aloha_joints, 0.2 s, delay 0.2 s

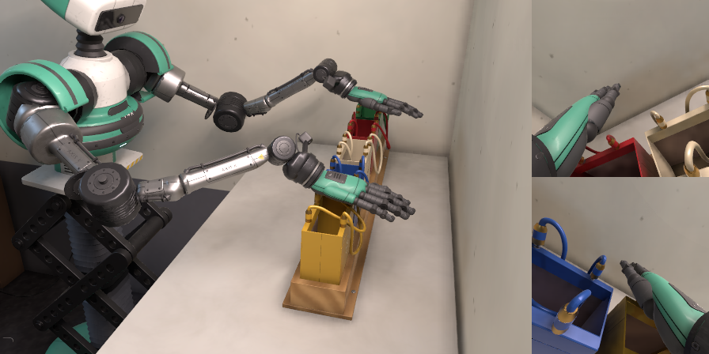R joints 70 30 -55 75 29 -55 46, 726 -152 126, 32 9 -94, 95 -5 32, 29, tips 55 104 74, 27 144 96, 4 153 102, -18 145 97, -40 123 85. L joints 59 20 -16 75 22 -66 16, 729 242 184, 32 -11 -94, -95 -6 -32, 29, tips 55 -104 74, 27 -143 97, 4 -153 102, -17 -145 97, -40 -123 85. Torso joints 248. Base. Camera 798 -1056 641, -26 87 -42, 96 28 -1
[1.033, 0.344, -0.280, 1.306, 0.391, -1.159, 0.273, 0.30, 0.055, -0.104, 0.074, 0.027, -0.143, 0.097, 0.004, -0.153, 0.102, -0.017, -0.145, 0.097, -0.040, -0.123, 0.085, 1.214, 0.519, -0.964, 1.309, 0.513, -0.965, 0.801, 0.30, 0.055, 0.104, 0.074, 0.027, 0.144, 0.096, 0.004, 0.153, 0.102, -0.018, 0.145, 0.097, -0.040, 0.123, 0.085, 0.248, 0.000, 0.000, 0.000]

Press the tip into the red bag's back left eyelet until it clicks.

[1.040, 0.362, -0.265, 1.281, 0.418, -1.149, 0.241, 0.31, 0.055, -0.104, 0.074, 0.027, -0.144, 0.097, 0.004, -0.153, 0.102, -0.017, -0.145, 0.097, -0.040, -0.123, 0.085, 1.178, 0.522, -0.968, 1.298, 0.491, -0.919, 0.825, 0.30, 0.055, 0.105, 0.074, 0.027, 0.144, 0.096, 0.004, 0.153, 0.102, -0.018, 0.145, 0.097, -0.040, 0.123, 0.085, 0.247, 0.000, 0.000, 0.000]
